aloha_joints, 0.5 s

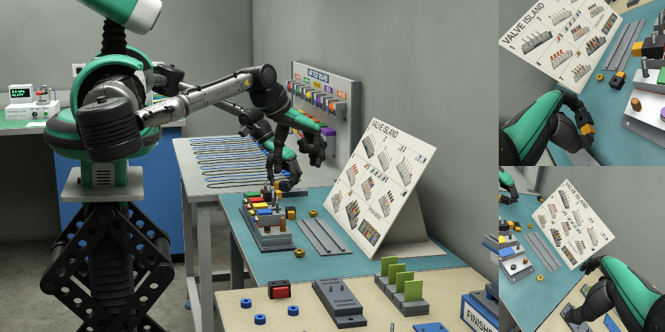R joints 111 96 -97 131 86 -64 16, 399 -305 254, 1 -1 -100, 94 35 1, 82, tips 15 -2 124, 24 95 126, 7 95 125, -10 40 66, -21 39 59. L joints 80 66 -97 110 65 -39 20, 481 202 66, 0 1 -100, -83 55 0, 42, tips 15 -18 124, 23 -75 126, 6 -75 125, -10 -40 60, -21 -40 54. Torso joints 323. Base. Camera 78 -1557 582, 16 95 -25, 98 -17 -2
[1.389, 1.158, -1.692, 1.928, 1.140, -0.676, 0.348, 0.44, 0.015, -0.018, 0.124, 0.023, -0.075, 0.126, 0.006, -0.075, 0.125, -0.010, -0.040, 0.060, -0.021, -0.040, 0.054, 1.935, 1.684, -1.688, 2.283, 1.494, -1.110, 0.276, 0.86, 0.015, -0.002, 0.124, 0.024, 0.095, 0.126, 0.007, 0.095, 0.125, -0.010, 0.040, 0.066, -0.021, 0.039, 0.059, 0.323, 0.000, 0.000, 0.000]

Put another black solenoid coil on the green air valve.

[1.442, 1.061, -1.630, 1.778, 1.878, -0.874, -0.790, 0.29, 0.018, -0.047, 0.116, 0.022, -0.060, 0.122, 0.006, -0.060, 0.121, -0.010, -0.040, 0.057, -0.021, -0.041, 0.051, 1.937, 1.685, -1.685, 2.283, 1.497, -1.114, 0.275, 0.86, 0.015, -0.003, 0.124, 0.024, 0.095, 0.126, 0.007, 0.095, 0.125, -0.010, 0.040, 0.066, -0.021, 0.039, 0.059, 0.322, 0.000, 0.000, 0.000]
